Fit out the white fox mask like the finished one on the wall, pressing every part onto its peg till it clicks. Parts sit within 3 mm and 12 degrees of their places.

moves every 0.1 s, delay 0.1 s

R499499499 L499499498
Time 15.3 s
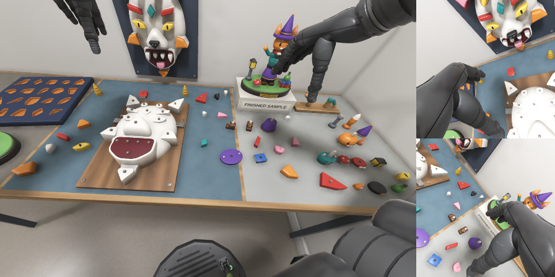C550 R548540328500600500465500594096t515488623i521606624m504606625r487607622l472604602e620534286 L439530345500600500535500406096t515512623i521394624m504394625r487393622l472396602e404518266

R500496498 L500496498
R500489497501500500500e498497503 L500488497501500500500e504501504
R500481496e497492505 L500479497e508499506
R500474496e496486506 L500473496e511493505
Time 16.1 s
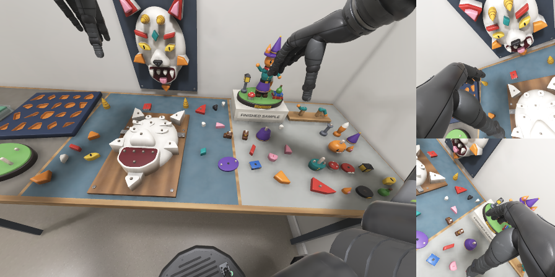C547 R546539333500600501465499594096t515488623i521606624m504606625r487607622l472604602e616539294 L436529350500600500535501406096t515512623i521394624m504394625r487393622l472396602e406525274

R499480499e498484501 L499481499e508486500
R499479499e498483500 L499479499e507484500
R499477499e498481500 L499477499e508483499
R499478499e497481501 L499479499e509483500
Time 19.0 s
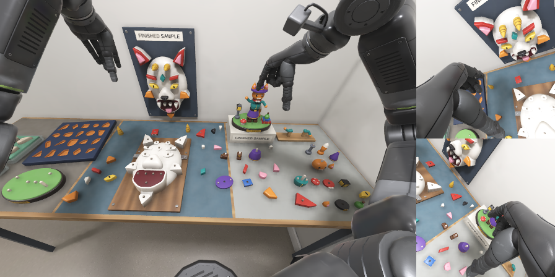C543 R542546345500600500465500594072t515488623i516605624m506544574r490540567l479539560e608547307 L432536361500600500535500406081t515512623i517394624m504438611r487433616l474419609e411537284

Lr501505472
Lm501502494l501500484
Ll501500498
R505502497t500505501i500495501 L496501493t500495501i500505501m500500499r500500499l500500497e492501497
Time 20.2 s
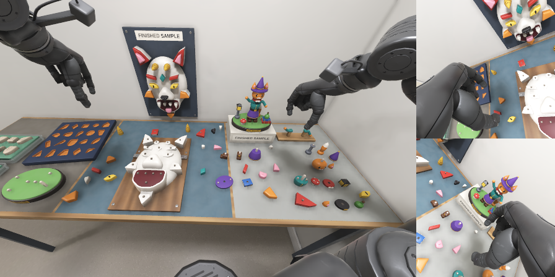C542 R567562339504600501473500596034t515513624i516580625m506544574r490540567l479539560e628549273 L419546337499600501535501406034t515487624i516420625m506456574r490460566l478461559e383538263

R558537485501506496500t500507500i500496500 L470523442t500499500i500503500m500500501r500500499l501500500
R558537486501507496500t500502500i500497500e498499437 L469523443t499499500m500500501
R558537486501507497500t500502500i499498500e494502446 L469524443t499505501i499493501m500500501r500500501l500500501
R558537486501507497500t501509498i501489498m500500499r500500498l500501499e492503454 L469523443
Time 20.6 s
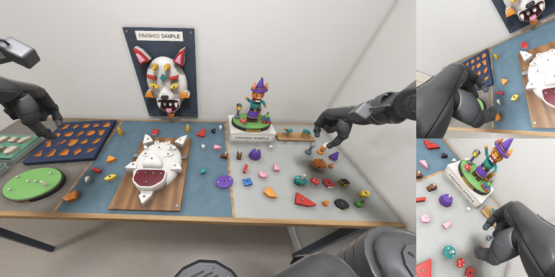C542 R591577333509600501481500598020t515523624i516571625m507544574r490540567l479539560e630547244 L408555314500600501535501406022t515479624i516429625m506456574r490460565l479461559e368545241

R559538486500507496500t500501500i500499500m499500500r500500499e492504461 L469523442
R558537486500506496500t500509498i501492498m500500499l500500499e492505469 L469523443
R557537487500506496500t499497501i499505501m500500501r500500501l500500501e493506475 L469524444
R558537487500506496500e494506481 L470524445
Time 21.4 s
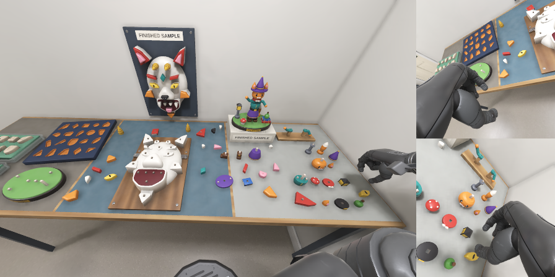C542 R638607323517599500499500600017t515525624i515569625m506544575r490540566l478539560e626551222 L385574269500600500535500406024t515480624i515426625m506456574r490460566l479461559e372549174

R530530494500502498500 L480514466
R518522497 L486510477
R508511500 L492505489
R501502501 L497502498
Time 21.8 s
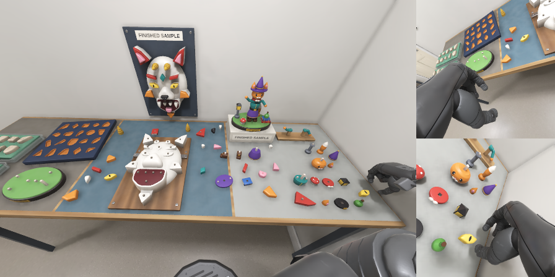C542 R651619320519598499502500600017t515525624i515569625m506544575r490540566l478539560e625554223 L377580255500600500535500406024t515480624i515426625m506456574r490460566l479461559e385547156

hold
L499500501
hold
hold
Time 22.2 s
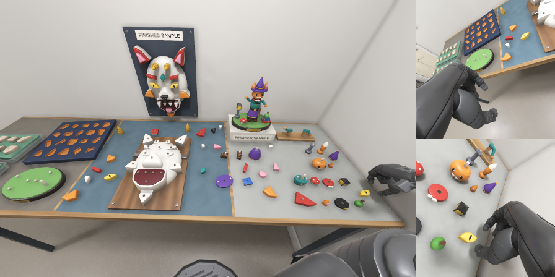C542 R652620320519598499502500600017t515525624i515569625m506544575r490540566l478539560e626555223 L377580254500600500535500406024t515480624i515426625m506456574r490460566l479461559e386547155

R499499501 L499499501
R498498501 L498499502
hold
hold
hold
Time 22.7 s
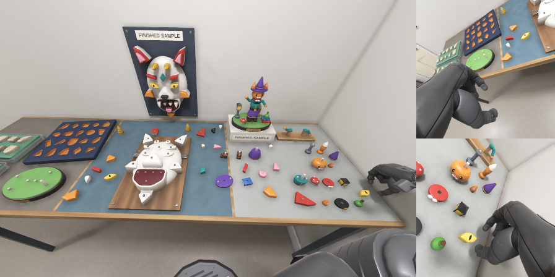C542 R651619320519598499502500600017t515525624i515569625m506544575r490540566l478539560e626555223 L377580254500600500535500406024t515480624i515426625m506456574r490460566l479461559e386547155

R499511503500499500500e500509500
R499522504501497500500e501511503
R499526504e501512504
R500523502500499500500
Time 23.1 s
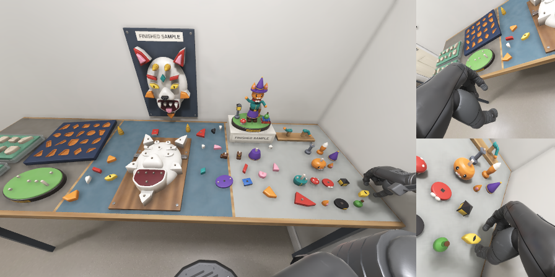C542 R651626321519598501500499600017t515525624i515569625m506544575r490540566l478539560e626558224 L377580254500600500535500406024t515480624i515426625m506456574r490460566l479461559e386547155

R499516501
R499511501
R499505501
hold
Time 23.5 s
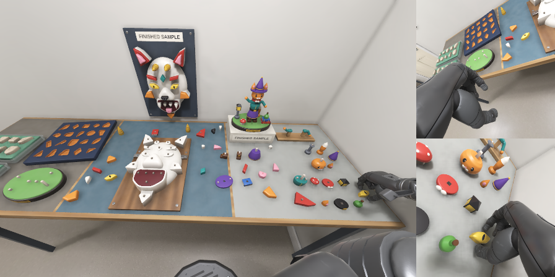C542 R651632321519598501499500600017t515525624i515569625m506544575r490540566l478539560e626560225 L377581254500600500535500406024t515480624i515426625m506456574r490460566l479461559e386547155

hold
Rt501504500i500498500
Rt501506500i500496500
Rt500506500i500495500
Rt500505500i500495500
Rt499500500i500499500
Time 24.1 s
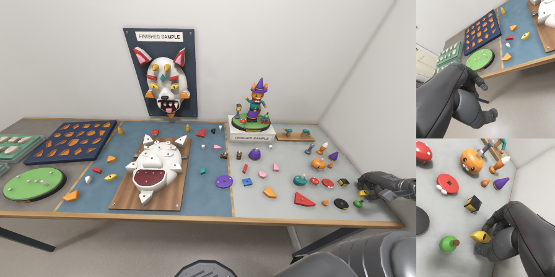C542 R651632321519598501499500600011t515529625i515566625m506544575r490540566l478539560e626560226 L377581254500600500535500406024t515480624i515426625m506456574r490460566l479461559e386547155

Rt500504499i500496499m500500499r500500499l500500499
Rt501508497i501492497m500500497r500500497l501500497
Rt501510497i501490497
Rt501510497m500500497r500500497
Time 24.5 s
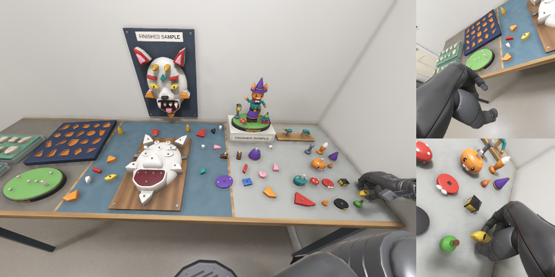C542 R651632321519598501499500600009t515530624i515565625m506544574r490540565l478539559e626560226 L377580254500600500535500406024t515480624i515426625m506456574r490460566l479461559e386547155

Rm500500497r500500497l501500497
Rm500500497
Rm500500497r500500497
Rm500500497r500500497l500500498
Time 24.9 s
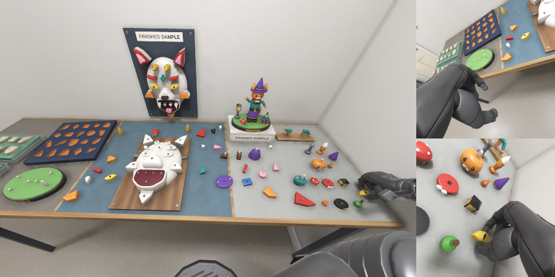C542 R651632321519598501499500600008t515531624i515565625m507544569r490540561l479539555e626560226 L377580254500600500535500406024t515480624i515426625m506456574r490460566l479461559e386547155

hold
R498493500m500500497r500501497l500500498
R497481500
R490469497m500500497l500501498
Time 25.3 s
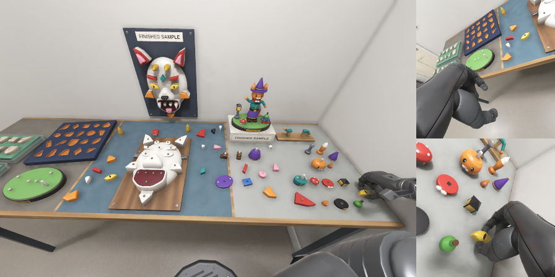C542 R651631321519598501499500600008t515531624i515565625m507544566r490540558l479540553e626560225 L377580254500600500535500406024t515480624i515426625m506456574r490460566l479461559e386547155

R479463493
R465462493m500501498r500501499e492487479
R453464498500499500500e493490484
R444471508r499501499l500501499e498493495
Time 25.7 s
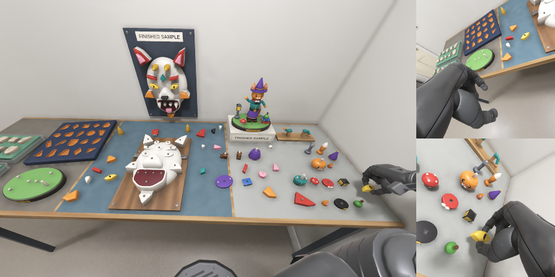C542 R642617318519598501499499600009t515531624i515565625m507545563r490541557l478540552e624554220 L377580254500600500535500406024t515480624i515426625m506456574r490460566l479461559e386547155

R438480516e504496510
R436488524499499501500e510502525
R436493527499498501500r500502500e513504534
R436495528e514505543
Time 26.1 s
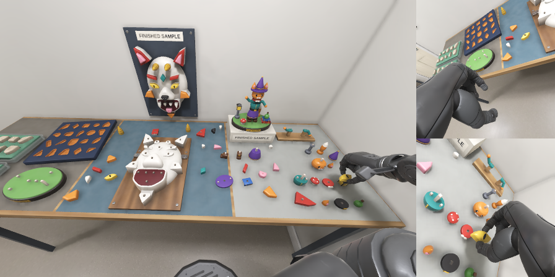C542 R617609325519598501498500600009t515531624i515565625m507545563r490542556l478541551e626553223 L377580254500600500535500406024t515480624i515426625m506456574r490460566l479461559e386547155

R436495528500499500500e513504551
R435495528500499500500e510504561
R435495528
R434494528500499500500
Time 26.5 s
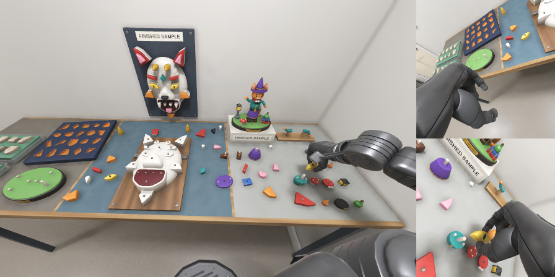C542 R592607335519598501496500600009t515531624i515565625m507545563r490543556l478541551e631555244 L377580254500600500535500406024t515480624i515426625m506456574r490460566l479461559e386547155

R435495526500499500500
R434496524
R434496522500499501500
R432496520500498501500
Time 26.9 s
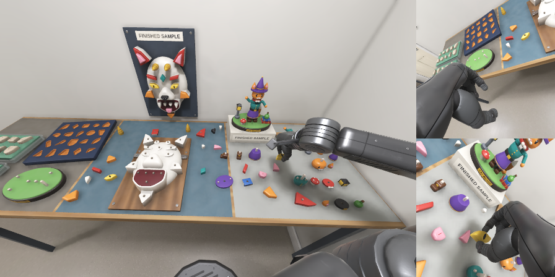C542 R566606345519598501495500600009t515531624i515565625m507545563r490543556l478541551e628554275 L377580254500600500535500406024t515480624i515426625m506456574r490460566l479461559e386547155

R432496518
R432497515e451494568
R431498513501499500500
R431498511501498500500
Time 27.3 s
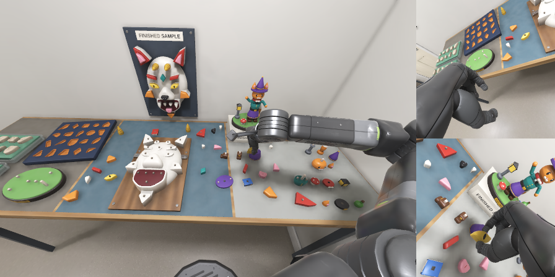C542 R539604351519598501494500600009t515531624i515565625m507545563r490543556l478541551e612553304 L377580254500600500535500406024t515480624i515426625m506456574r490460566l479461559e387547154

R431499508500498500500
R430499506
R430499505500499500500e433497534
R430499503500498500500e432497527
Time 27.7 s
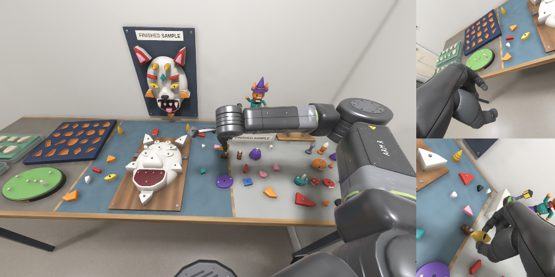C542 R512604354519598502492500600009t515531624i515565625m507545563r490543556l478541551e588552324 L377580254500600500535500406024t515480624i515426625m506456574r490460566l479461559e387547154

R431499502e432498520
R431501502e430501514
R432499503501499501500e433500508
R436500502e438501503
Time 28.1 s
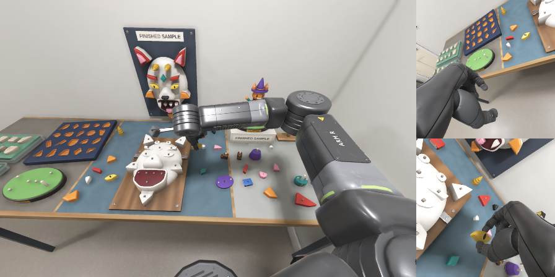C542 R484604355519598502490500600009t515531624i515565625m507545563r490543556l478541551e560552333 L377581254500600500535500406024t515480624i515426625m506456574r490460566l479461559e387548154

R442500502e442502498
R451498502500499501500e451501495
R459499501e458500493
R472500501
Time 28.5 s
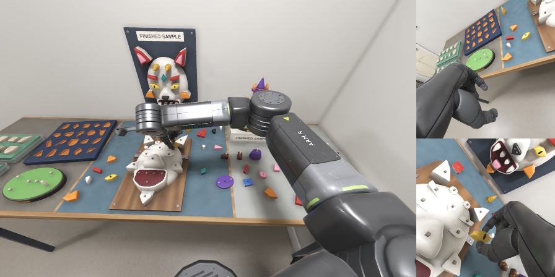C542 R462604355519598502489500599009t515531624i515565625m507545563r490543556l478541551e537552332 L377581254500600500535500406024t515480624i515426625m506456574r490460566l479461559e388547154

R487499501
hold
hold
Rt500509498i502490498
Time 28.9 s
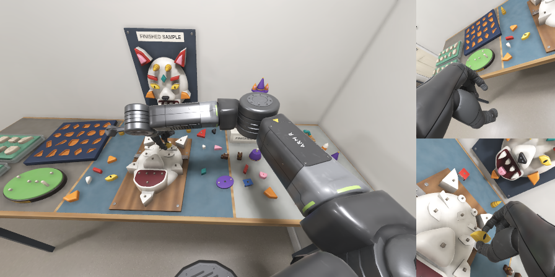C542 R456605356519598502489500599009t515531624i515565625m507545563r490543556l478541551e530552331 L377581254500600500535500406024t515480624i515426625m506456574r490460566l479461559e388547154

L501499500
R500499500
R500505500500500499500
R501516500
